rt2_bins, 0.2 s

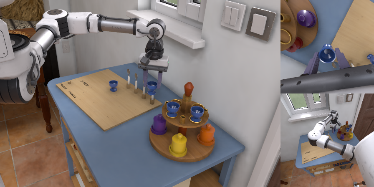R 743 -24 160, 0 0 -100, -56 83 0, 43. Base. Camera 96 -630 644, 59 62 -51, 73 -68 3

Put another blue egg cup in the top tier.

0 129 93 145 129 128 133 175 128 128 128
